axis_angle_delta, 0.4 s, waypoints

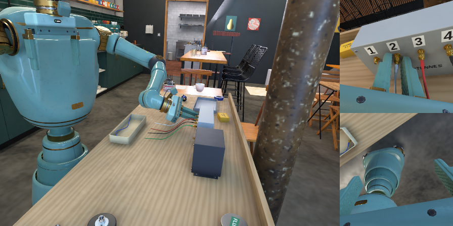R 385 -224 1161, 0 0 -100, 0 -100 0, 110. L 623 225 921, 81 48 -33, 28 -81 -51, 15. Base. Camera 947 -591 1255, -45 82 -35, 87 50 5

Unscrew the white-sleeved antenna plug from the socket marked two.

right position: 0.0 0.1 0.0; rotation: 0.45 0.89 0.04 0.2
left position: 0.0 -0.1 0.0; rotation: 0.95 0.33 0.01 29.3; gripper: 1.0
base: 0.0 0.0 0.0
